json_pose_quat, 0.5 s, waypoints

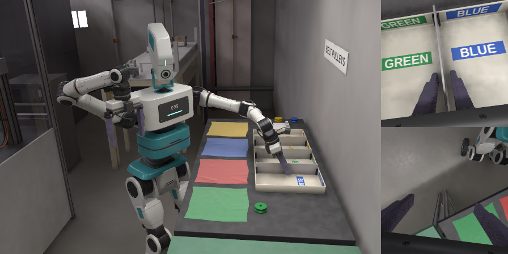R 314 -400 317, 0 0 -100, 0 100 0, 128. L 655 254 23, 35 26 -90, 60 -80 0, 26. Base. Camera 1429 -1098 844, -68 64 -36, 70 72 -5
{"right": {"position": [0.314, -0.400, 0.317], "rotation": [0.000, 0.000, 1.000, 0.000], "gripper": 0.128}, "left": {"position": [0.655, 0.254, 0.023], "rotation": [0.070, -0.924, -0.310, -0.211], "gripper": 0.026}, "base": [0.000, 0.000, 0.000]}

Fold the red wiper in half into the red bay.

{"right": {"position": [0.306, -0.417, 0.264], "rotation": [-0.015, 0.275, 0.960, 0.052]}, "left": {"rotation": [0.071, -0.924, -0.310, -0.211]}}
